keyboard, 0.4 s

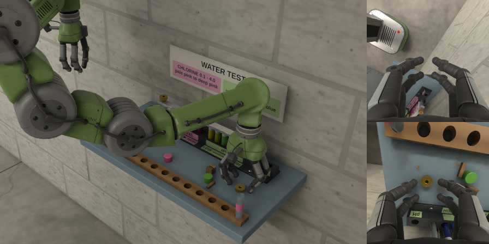R 158 748 888, -1 100 0, -85 -1 52, 40, tips 19 -28 147, 18 28 146, -18 28 147, -18 -28 146. L -335 614 1285, 0 100 0, 20 0 98, 16, tips 18 16 146, 18 -16 147, -18 -16 147, -18 16 147. Base. Camera 770, 0 54 84, 100 -1 0

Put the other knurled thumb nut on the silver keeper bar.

R> f6 s1
